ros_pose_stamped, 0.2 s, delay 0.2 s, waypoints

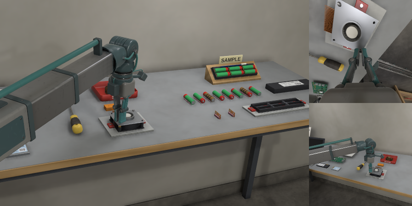R 645 471 858, 0 0 -100, 45 -89 0, 6. Camera 193 -714 1501, 39 82 -42, 91 -40 7
pose: {position: {x: 0.6449, y: 0.4712, z: 0.8584}, orientation: {x: 0.973, y: 0.230, z: -0.001, w: 0.001}}
gripper: {position: 0.0058}

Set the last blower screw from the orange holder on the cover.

pose: {position: {x: 0.6448, y: 0.4714, z: 0.8486}, orientation: {x: 0.973, y: 0.230, z: -0.001, w: 0.001}}
gripper: {position: 0.0001}
